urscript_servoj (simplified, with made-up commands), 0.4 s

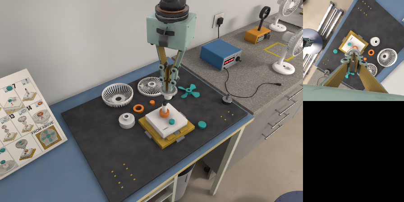R joints 56 34 90 0 57 95, 479 -680 216, -1 0 -100, 48 -88 0, 6. Torso joints 53. Camera 850 -235 689, -40 -60 -69, -82 57 -2
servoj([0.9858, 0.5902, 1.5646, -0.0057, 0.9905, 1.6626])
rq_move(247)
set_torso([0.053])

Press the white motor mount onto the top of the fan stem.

servoj([0.9764, 0.6018, 1.5506, 0.0033, 0.9858, 1.6672])
rq_move(255)
